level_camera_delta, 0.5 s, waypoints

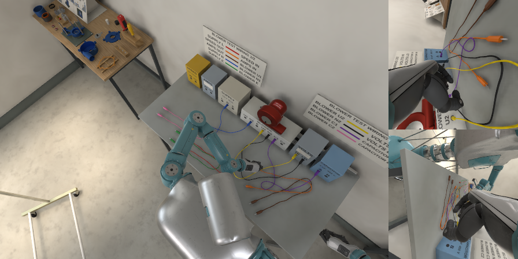R 505 1220 7, 21 77 61, -95 0 32, 13, tips 17 27 106, 18 66 108, 7 44 74. L 193 1272 365, 23 77 60, -93 0 36, 13, tips 17 -28 106, 17 -67 108, 6 -44 74. Base. Camera 1358, -10 91 41, 99 11 0

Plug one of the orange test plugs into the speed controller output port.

R500500500500500500501t500500500i499501500m500500500 L494508500501430500501t500500500i500499500m500500500 B500500500
